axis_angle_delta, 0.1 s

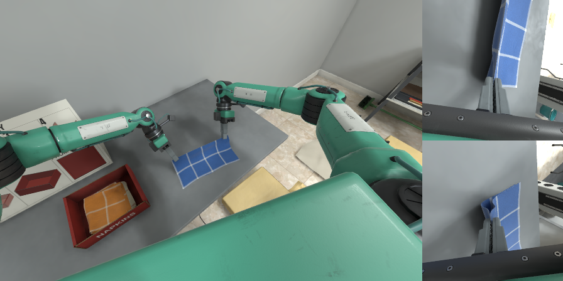R 567 -240 912, -57 17 -80, -82 -14 56, 2. L 525 0 911, -48 -36 -80, -82 -14 55, 2. Base. Head -19 53. Camera 128 -25 1518, 57 -20 -80, -32 -95 0

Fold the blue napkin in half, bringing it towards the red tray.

right position: 1.8 0.3 -1.9; rotation: -0.19 0.98 0.00 7.0; gripper: 0.1
left position: 1.9 0.4 -1.9; rotation: -0.10 0.99 -0.07 7.2; gripper: 0.1
base: 0.0 0.0 0.0
head: -0.2 0.0
